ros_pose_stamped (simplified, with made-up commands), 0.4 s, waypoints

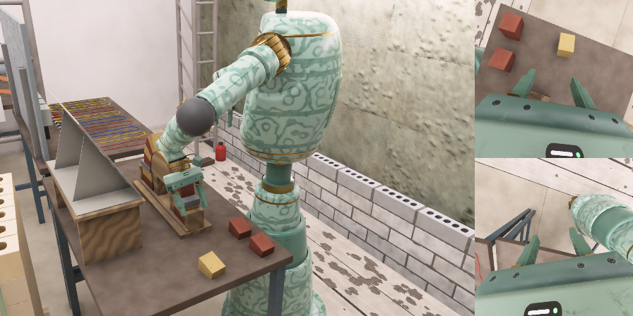R 296 -332 181, -1 0 -100, -96 27 1, 59. L 222 365 151, -40 27 -88, 62 79 -4, 68. Base. Camera -108 1388 800, 17 -90 -41, -98 -20 2
right_pose: {position: {x: 0.2959, y: -0.3321, z: 0.1813}, orientation: {x: 0.606, y: -0.795, z: -0.004, w: 0.002}}
right_gripper: {position: 0.0589}
left_pose: {position: {x: 0.2219, y: 0.3645, z: 0.1506}, orientation: {x: -0.320, y: -0.914, z: -0.063, w: 0.239}}
left_gripper: {position: 0.0679}
base: {forward: 0.0000, left: 0.0000, turn_left: 0.000}

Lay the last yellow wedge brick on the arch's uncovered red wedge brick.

right_pose: {position: {x: 0.2959, y: -0.3320, z: 0.1812}, orientation: {x: 0.606, y: -0.795, z: -0.004, w: 0.002}}
left_pose: {position: {x: 0.1666, y: 0.4422, z: 0.0540}, orientation: {x: -0.291, y: -0.889, z: -0.110, w: 0.336}}
base: {forward: 0.0000, left: 0.0001, turn_left: 0.000}
